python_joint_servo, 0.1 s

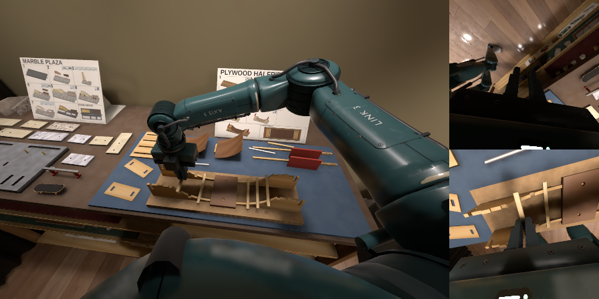R joints 94 9 -104 88 -85 77 100, 436 24 962, 0 0 -100, -37 -93 0, 7. L joints 64 101 -68 122 93 -85 -57, 303 444 1012, 0 0 -100, 98 19 0, 18. Torso joints 447. Base. Head -15 45. Camera 108 -21 1378, 68 -19 -71, -26 -96 0
right.servo_j([1.641, 0.154, -1.821, 1.544, -1.490, 1.338, 1.753])
right.gripper.move(0.007)
left.servo_j([1.122, 1.755, -1.182, 2.121, 1.616, -1.484, -1.000])
left.gripper.move(0.018)
torso.move(0.447)
base.move(0.000, 0.000, 0.000)
head.move(-0.267, 0.784)

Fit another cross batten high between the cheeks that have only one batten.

right.servo_j([1.641, 0.153, -1.825, 1.549, -1.500, 1.334, 1.766])
right.gripper.move(0.000)
